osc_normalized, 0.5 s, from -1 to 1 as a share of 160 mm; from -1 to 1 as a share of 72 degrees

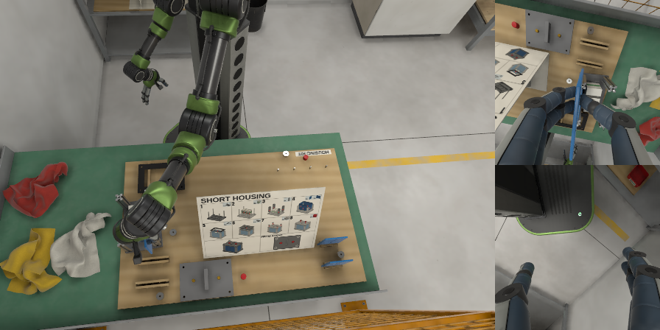R 128 -221 685, 0 0 -100, 100 0 0, 126, tips 0 -75 146, 12 74 147, -12 74 147. L 676 441 1133, -6 2 -100, 78 -62 -6, 0, tips 0 9 144, 12 -7 146, -12 -7 146. Base. Camera 667 739 2075, -35 -22 -91, -64 77 7

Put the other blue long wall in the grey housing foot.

[0.001, -0.002, -0.001, 0.000, 0.000, 0.000, -1.00, 0.000, 0.000, 0.000, 0.000, 0.000, 0.000, 0.000, 0.000, 0.000, 0.196, -0.602, -0.055, 0.002, 0.005, 0.000, 1.00, 0.000, 0.000, 0.000, 0.000, 0.000, 0.000, 0.000, 0.000, 0.000, 0.000, 0.000, 0.000]
